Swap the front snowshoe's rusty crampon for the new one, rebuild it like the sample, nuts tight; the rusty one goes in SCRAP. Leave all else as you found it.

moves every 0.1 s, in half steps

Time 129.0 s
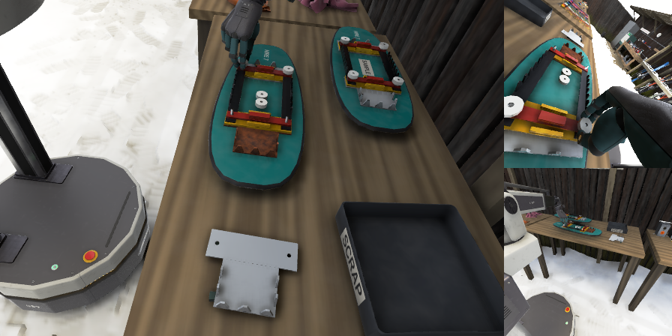C548 R505608435500600500457500410020t516530622i524564623m506565623r492530574l483531565e489553456

R501502498500406500500t500511497r500499496l501499496
R500500498500392500500t500513496i499495499m500492497r500499496l501499496
R500500500500390500500t500514496i499495499r500499496
R500502500502390500500t500515495i499494499r500499496
R500500500501388498500r500499496l500501499
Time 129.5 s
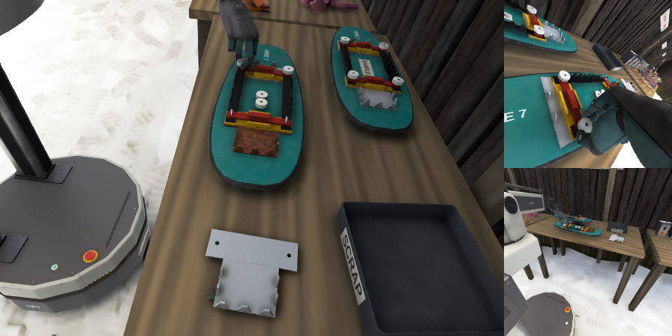C548 R504607436498600500561501421020t516530622i524564623m507565623r492528569l484530559e464553451

R500500498501388498500m499491497r500500496l500501499
R498502499502388500500r500500496l500501499
R500502498504392499500
R500500498504398499500
R500500498504402499500
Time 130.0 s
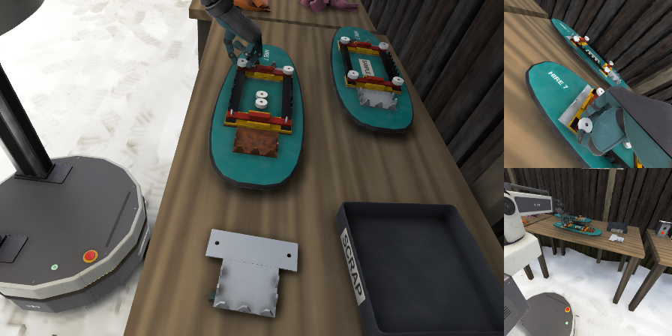C548 R504607436499600499600501501019t516531622i524564623m506565623r492528566l483531557e453552430

R500502498504402499500
R500500498502398500500
R500500498502394501500t499513496i499493498r500501497
R501500498505390503500
R501500498505388503500
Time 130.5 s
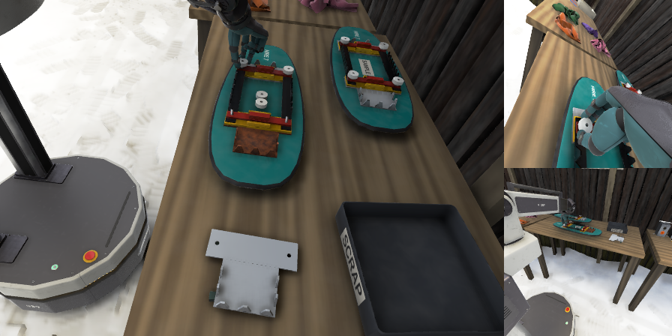C548 R504607436500600499555501584019t515530622i523564623m505565623r492529565l483531557e467553413

R501500498502388501500
R501500498503388503500
R501500498501388504500
R502500500501388504500
R502498500501398504500
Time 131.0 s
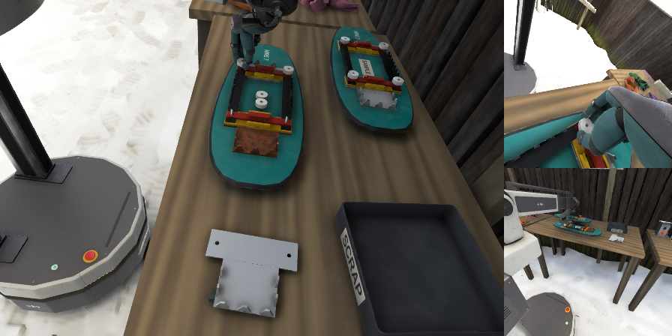C548 R504608435501600500453501588019t515530622i523563622m505564623r492529564l483531557e495553414

R502498500501440504500
hold
hold
Rt499512496i500496499m500493497
Rt500506499i500498500m500497499r500500499l501500500
Rt501500500i499500500m500501500r499500500l500500499
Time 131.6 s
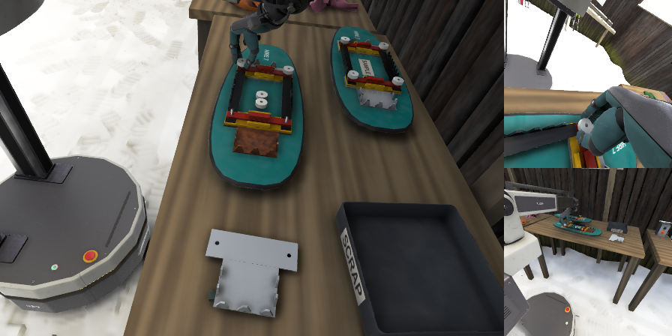C548 R504607435500600500432500573021t515529622i524564623m506564623r492529564l483531556e501553418

R500498500t500499500i500501500r499500500l500500501
R500496500500504500500i500501500m500501500r500500499l500500501
R500494498500520500500i500501500m500501500r501500500
R500494498500542500500t500499500i500502500m500502500
R500496498500572500500t500496499i500505500m500505500r500500501l500500502
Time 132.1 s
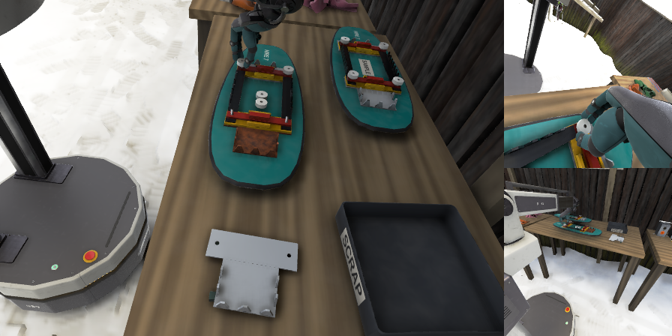C548 R504606436500600500451500587025t515526622i524566623m506567623r493529565l483531557e498552416

R500500500500598500500i500505500m500505500r499501507l500500506
R500500500500610500500t500498500r499501505l500500505
R500500500500614500500i500502500l500501508
R500500498500614498500m501500499r500501503
R500500498500612498500r500501503l500501504
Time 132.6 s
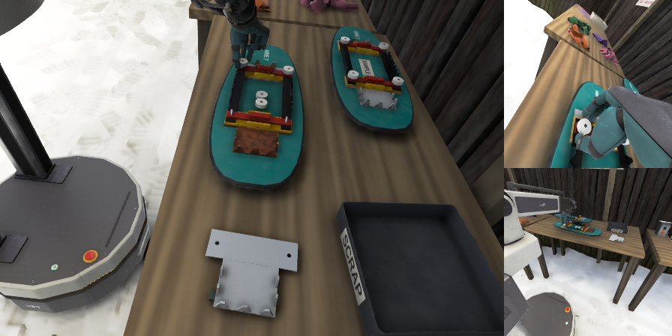C548 R504606436498600500542501591032t515524622i524571623m506571623r492530572l482531565e472552411

R500498500500612498500r499501503
R502500500500612498500r499501503l500501502
R502500500498608499500l500501502
R502500500498602499500r500500502l500501502
R502500501497598497500r500500502l500501502
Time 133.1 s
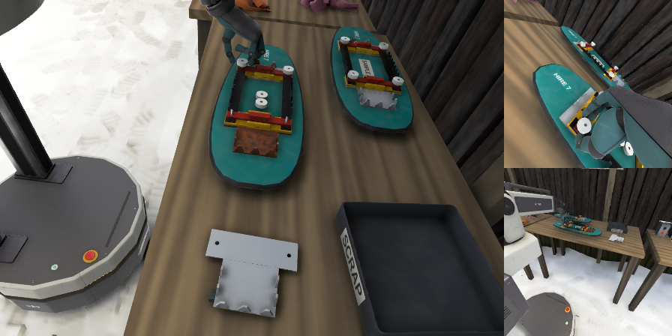C548 R504606436498600501600502502032t515524622i524571623m507571622r491531577l482532568e453551427

R502500501497598497500l500500502
R504498499498600499500
R503498497498606500500
R503500497496612501500l500500501
R503500497496614501500
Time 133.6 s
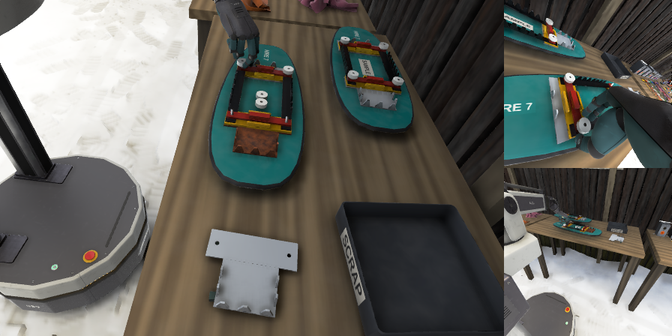C548 R504606436500600502556501417032t515524622i524571623m507571622r491531578l482532570e460551448

R503500497496614501500
R503500497499614502500
R504502499499614502500
R501506498499612504500
R501506498499590504500
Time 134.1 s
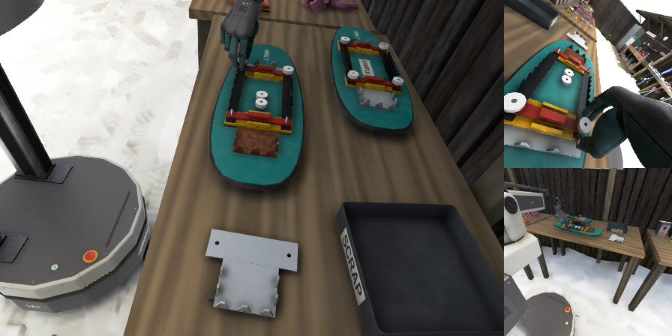C548 R504607436501600501455501411032t515524622i524571623m507571622r491531578l481532570e487553456

R501502498499546504500
hold
hold
Rt500502499
R501500498500500500500t500506499i500497500m500496500
Rt500505500
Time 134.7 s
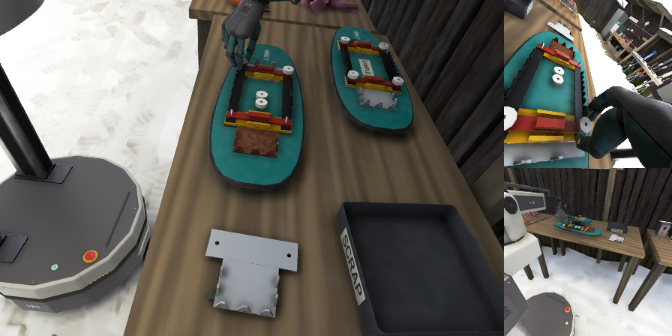C548 R504607436500600500444500417029t515526622i524570623m507570622r491531578l481532570e493553455

Ri500496500m500496500
Rt500498500i500496500m500496500
Rt500498500i500496500m500496500
Ri500496500m500496500
Rt500505499i500499500m500499500r500500499
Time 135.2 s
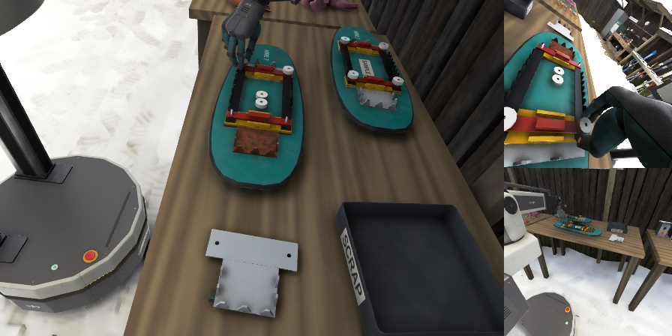C548 R504607435500600500444500417024t515526622i524565623m507565623r491531578l481532570e493553455

Rt501511497i499497499m499497498r500499496l501500498
Rt501516495i499494498m499494497l502499496
R501500498500498500500t501513496r500499496
R501500498500478500500i499493499m500493498r500499496l502500496
R501498496500452500500r500499496l501500496
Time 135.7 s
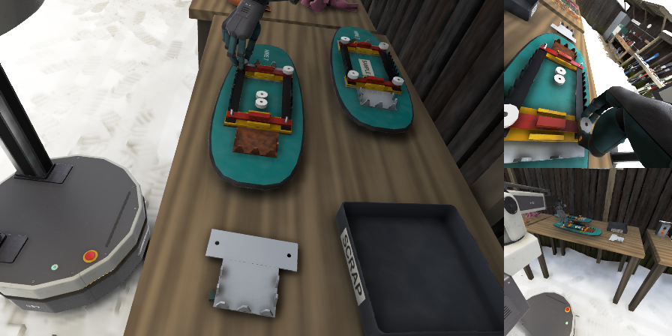C548 R504608435500600500447500415020t515530621i524565623m506564622r491530575l483531566e491553456

R501498498500424500500m500494498r500499496l501499496
R501500498502400500500t502513496i499493498r500499496l501499496
R501500498502390500500r500499496l501500496
R502500500500390498500r500499496
R500500500500390498500r500499496l500500498
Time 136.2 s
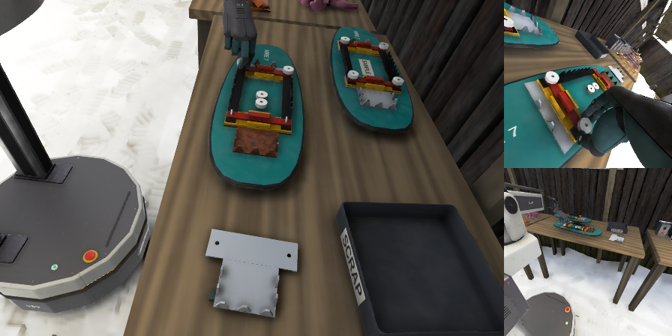C548 R504607436499600500529501404020t515529621i523564623m506564622r492529569l484531559e467553453

R500500500502388500500r500500496l500500498
R500500500502388500500
R500500500502390500500
R500500500504396499500t500512496r500500497
R500500500504400499500
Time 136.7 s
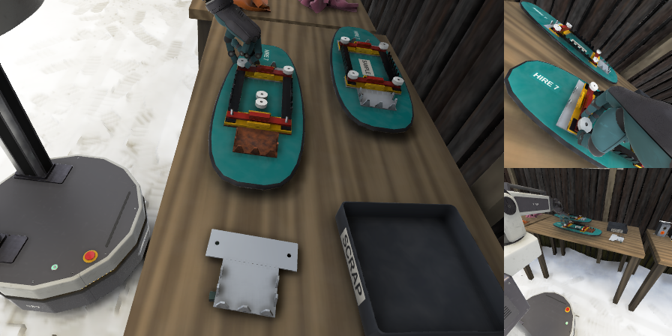C548 R504607436498600499597501478020t515530621i523565623m506564622r492529566l483531556e453552433

R500500500502402500500
R500500500504400499500
R500500500504396501500
R500500500502392501500
R500500500502388501500
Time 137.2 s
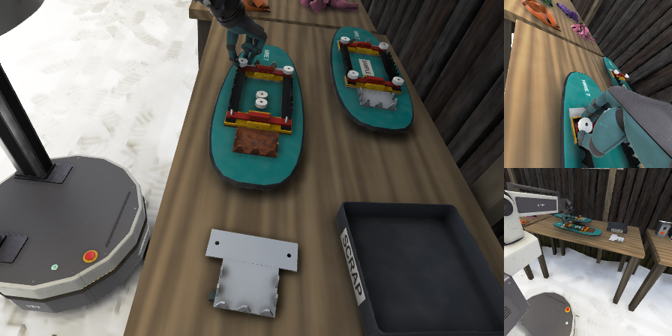C548 R504607436499600499574501567020t514530621i523565623m506565622r492528564l483531556e464552415

R500500498502388501500
R501500498502388501500
R501500498500388502500t504513497
R501500498500388502500
R501500498500388502500
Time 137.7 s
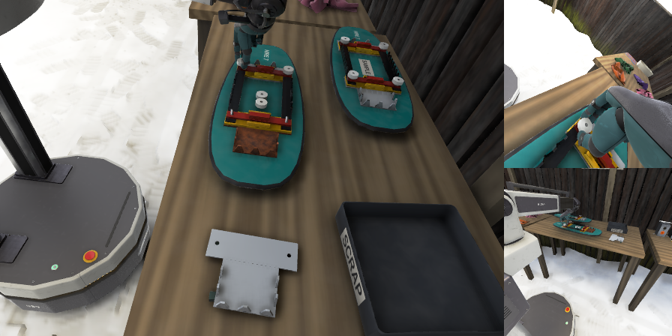C548 R504607436500600500477500597020t514529622i523564623m506564622r492528564l483531556e492553412

R500498498500410502500
R500494498499456502500
R500494498
hold
hold
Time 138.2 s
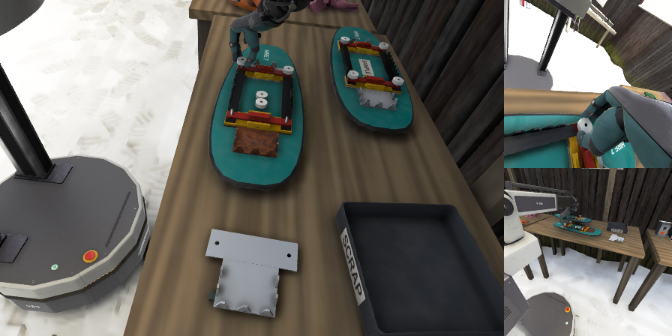C548 R504606435500600500431500573020t515529622i523564623m506564622r492528564l483531556e502552418

R500484498
R501468496500506500500
R506468490500530500500
R512476483500558500500
R515488478500574500500t501513495m500495498
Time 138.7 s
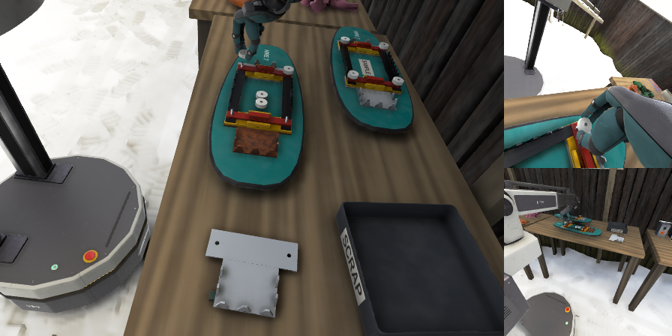C548 R505600434499600500450500587020t515529622i523565623m506564622r492528564l483531556e498547413

R515498476500580500500
R517500475501584498500
R517500475501586498500
R517502475500586498500
R517502475500584498500
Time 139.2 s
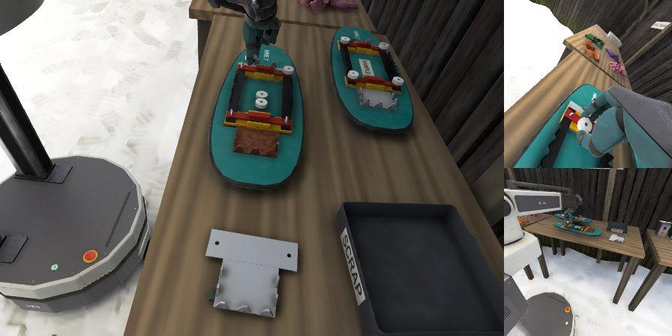C548 R510600427499600500527500596020t515530621i523565623m506564622r492528564l483531556e482547403

R517502475500584498500
R517502475500584500500
R517502475498584500500
R517500475498584499500
R517500475498586499500
